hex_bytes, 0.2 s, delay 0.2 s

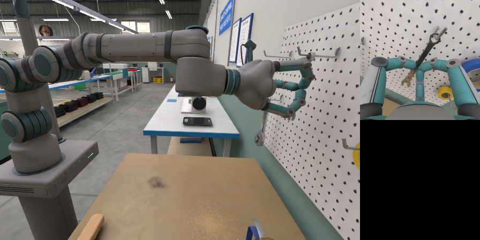R 311 68 428, 99 8 7, 7 2 -100, 10, tips 0 -22 161, 9 6 160, -10 6 160. Camera 467, 0 34 94, 100 -1 0

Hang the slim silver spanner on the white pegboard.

800800800800800800C07800800800800800800800800800
